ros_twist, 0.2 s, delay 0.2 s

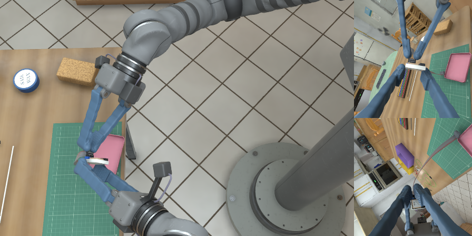R 691 -14 1063, 60 69 -40, -52 -5 -85, 4. L 691 37 1052, 60 -73 -33, -52 -4 -85, 34. Camera 563 275 1808, -7 -39 -92, -99 17 1

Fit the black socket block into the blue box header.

right_twist: {linear: {x: 0.006, y: 0.026, z: -0.002}, angular: {x: 0.00, y: 0.00, z: 0.00}}
right_gripper: {position: 0.004}
left_twist: {linear: {x: 0.000, y: 0.000, z: 0.000}, angular: {x: 0.00, y: 0.00, z: 0.00}}
left_gripper: {position: 0.025}
